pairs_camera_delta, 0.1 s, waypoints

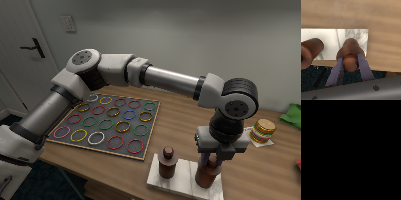R 175 175 427, 2 80 61, 100 0 -3, 31. Base. Camera 538, -2 -80 -60

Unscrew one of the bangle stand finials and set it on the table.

position x=+0 y=-3 z=-2 rotation rx=-0.8 ry=-37.9 rz=-28.9 grip=-9 | base forward=+0 left=+0 turn_left=+0.0
